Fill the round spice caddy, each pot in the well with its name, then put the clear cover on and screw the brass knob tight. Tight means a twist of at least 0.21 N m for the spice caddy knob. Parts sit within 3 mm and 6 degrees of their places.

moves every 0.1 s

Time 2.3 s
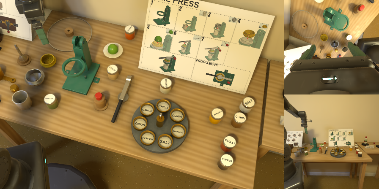C560 R421675414500600500526500403110e396583331

R500499499
B503497500
B510488500
R502500498 B518477500
B527467499
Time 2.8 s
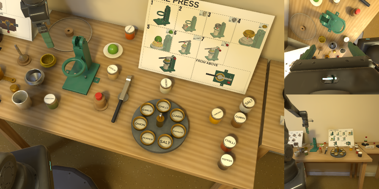C560 R428675409500600500526500403110e401583327

B533459499
B537454499
B537454499
B535456499
B531462500
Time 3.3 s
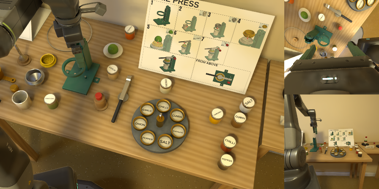C560 R453675391500600500526500403110e426583310

B525470500
B517480500
B507491500
hold
hold
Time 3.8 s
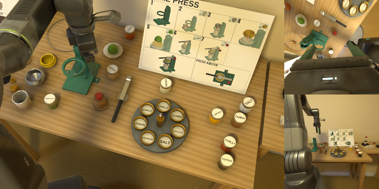C560 R460675385500600500526500403110e436583303

hold
hold
hold
hold
hold
R503503503500500500460
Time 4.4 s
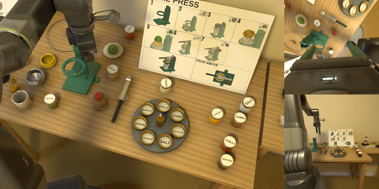C560 R461675386500600500526500403110e435583303

R506508509500500500460
R512515518500498500460
R516521526500496500500
R518526531500494500500
R518529533501493500467
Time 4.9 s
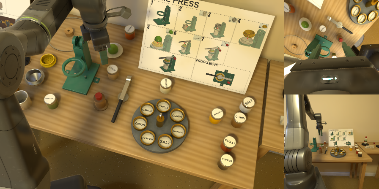C560 R468686399500600499532499405062e439588317

R513535529501492500500
R507542524501492500500
R503546519501492500500
R502548513501492500500
R501546508500493500500
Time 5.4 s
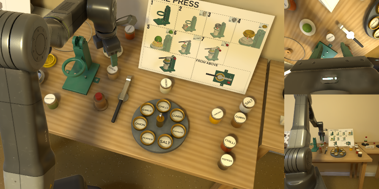C560 R471710410499600500546500411060e443599337

R500541505500495500500
R499530502501497500500
R500518499501498499500
R500507499
hold
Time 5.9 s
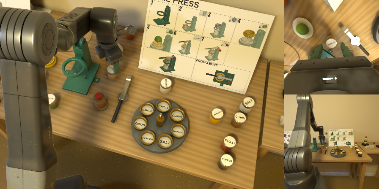C560 R471722412500600500550500414060e444605345

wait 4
R500498498
hold
hold
hold
R500504499
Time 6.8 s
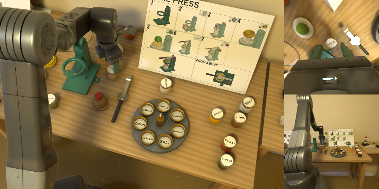C560 R471722411500600500550500413060e444605344

R499510499
R499517499
R499521500500500500469
R500519500
R500513499
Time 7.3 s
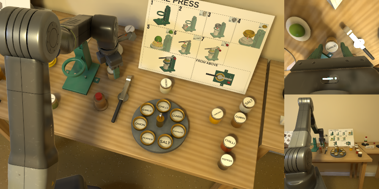C560 R471731412500600500550500413060e444609349

hold
R500501499
hold
hold
hold
R500492499
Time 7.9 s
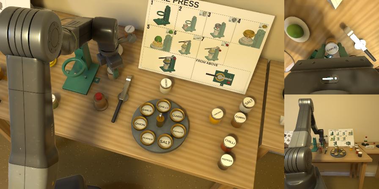C560 R471732412500600500550500413041e445610350

R501483498
R506473489
R513467480
R522467469
R528472462
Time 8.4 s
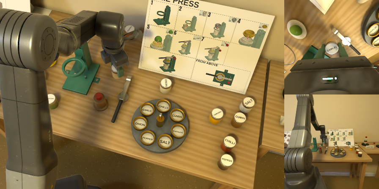C560 R477719404500600500550500414041e446601339

R531479458
R533485457
R535489457
R535493457
R532503460
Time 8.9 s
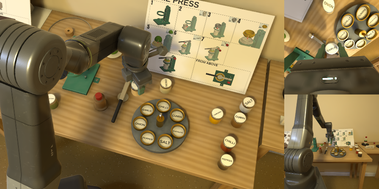C560 R497711379500600501550500414041e453593324

R528513465
R519516477
R509514488500500500500
R502508495
hold
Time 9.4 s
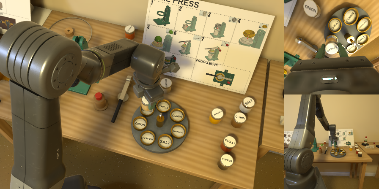C560 R504718371500600500550500414041e459594323

hold
hold
R500503499
R500508499
R499514499
R499517499
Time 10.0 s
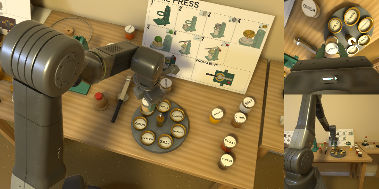C560 R504722371500600500550500413041e460596325

R499515499
R500511499500500500514
R500505499500500500508
R500501499
hold
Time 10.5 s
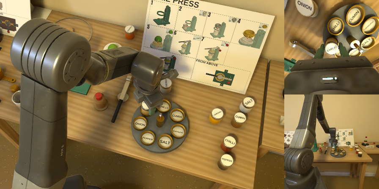C560 R504727371500600500550500413055e462598328

hold
hold
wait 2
R499492499
R500483499
R505473500
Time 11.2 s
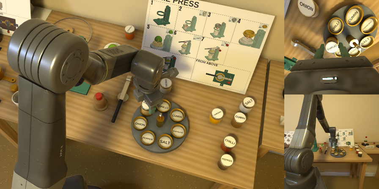C560 R504724371500600500550500413049e460596326

R513468501500500500511
R528470503
R542476504
R551486501
R554495496
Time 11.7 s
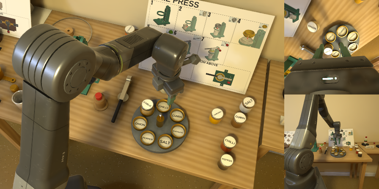C560 R518710373500600500550500413053e466597323

R554503492
R553509490
R552513488
R551514488
R548515488
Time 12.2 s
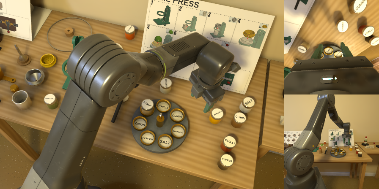C560 R551715368499600500550500414060e484608326

R542515490
R529514493
R516511496
R506506497
hold
